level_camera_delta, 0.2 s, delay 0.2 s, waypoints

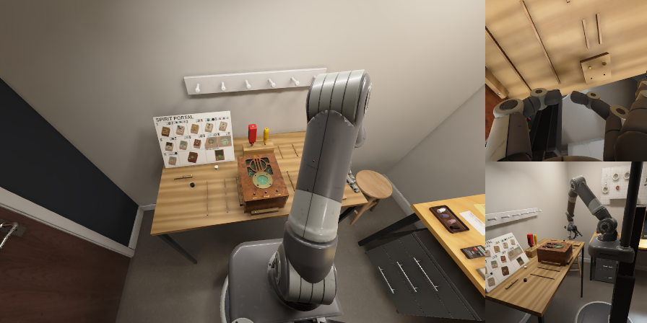R 419 718 456, 0 99 -14, 97 -3 -23, 14, tips 0 -20 158, 30 124 157, 0 18 160, -30 125 157. Base. Head -5 50. Camera 822, 0 77 64, 100 0 0

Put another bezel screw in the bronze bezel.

R581529509500512499501t500501500i500499501m500500500r500499500 B499500500 E500500
